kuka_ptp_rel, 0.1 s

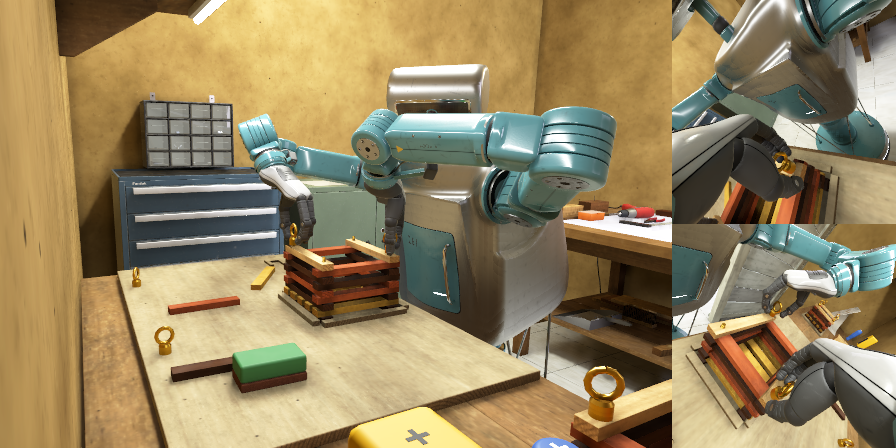R joints 117 22 -83 88 121 -71 -37, 505 8 144, -1 0 -100, -23 97 0, 33, tips 15 23 124, 21 70 125, 4 72 125. L joints 136 52 -103 119 144 -76 -69, 373 152 143, 0 0 -100, 65 76 0, 33, tips 16 -23 125, 21 -70 125, 4 -71 126. Torso joints 135. Base. Camera 877 891 338, -46 -87 -18, -89 46 1

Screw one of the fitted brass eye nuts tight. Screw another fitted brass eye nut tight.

R: PTP_REL {A1 -0.82, A2 -3.50, A3 1.21, A4 -5.64, A5 1.48, A6 -6.42, A7 -8.95}
R: GRIP(24.4)
R: SET_thumb({thumb_x -0.1, thumb_y 7.1, thumb_z 0.0})
R: SET_index({index_x 0.0, index_y -5.3, index_z -0.1})
R: SET_middle({middle_x 0.0, middle_y -4.8, middle_z 0.1})
L: PTP_REL {A1 2.10, A2 2.31, A3 -1.37, A4 3.08, A5 -2.97, A6 4.30, A7 8.49}
L: GRIP(23.6)
L: SET_thumb({thumb_x -1.1, thumb_y -7.5, thumb_z 0.0})
L: SET_index({index_x 0.0, index_y 4.7, index_z 0.1})
L: SET_middle({middle_x 0.0, middle_y 6.2, middle_z -0.1})
